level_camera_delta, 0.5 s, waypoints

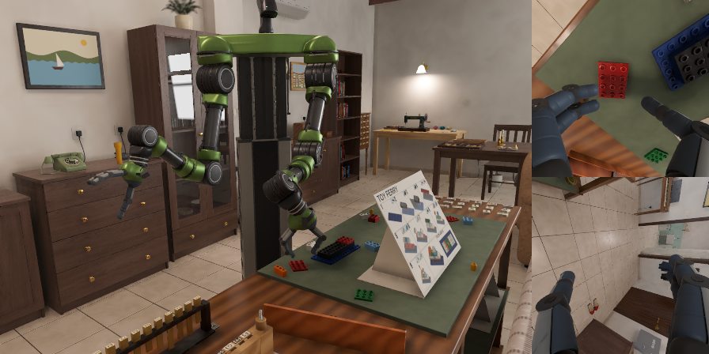R -497 295 1150, -48 52 -71, -31 -85 -43, 126, tips 0 -75 146, 12 74 147, -12 74 147. L 104 493 1146, 1 100 0, 99 -1 14, 53, tips 0 36 132, 12 -35 134, -12 -34 134. Base. Camera 1350, -1 20 98, 100 3 0

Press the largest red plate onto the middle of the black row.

R500500500i500500500m500500500 L486511505501498501501t500500500i500500500m500500499 B500500500
